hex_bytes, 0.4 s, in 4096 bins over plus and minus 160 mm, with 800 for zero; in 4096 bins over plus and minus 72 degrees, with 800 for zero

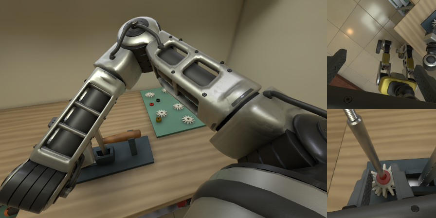R -256 330 235, -35 62 70, 89 0 45, 32. L -396 -30 -27, 0 100 0, 70 0 72, 110. Base. Head -46 37. Camera 1271, 0 60 80, 100 0 0

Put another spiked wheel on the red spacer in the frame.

A6A80E4B0800800800B58800800800800800800000800800800800800
